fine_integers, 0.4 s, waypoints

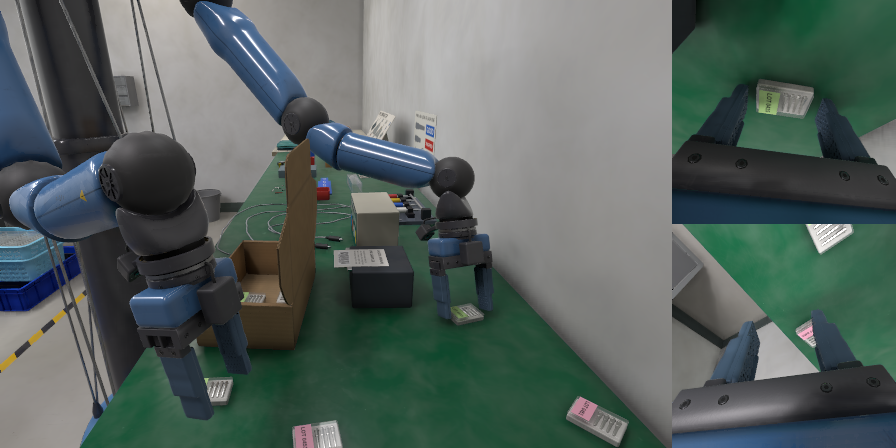R 585 -179 91, 20 5 -98, -30 95 -2, 56. L 701 234 20, 28 -20 -94, 58 82 0, 72. Base. Camera 881 -351 381, -58 74 -34, 79 62 -1
58505,-17923,9145,-4471,28989,225,5619,70149,23403,2038,8490,26758,-1492,7200,0,0,0

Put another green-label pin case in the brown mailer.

58456,-17911,9160,-4471,28989,223,5619,70127,23413,2014,8487,26767,-1497,4700,-4,-6,2
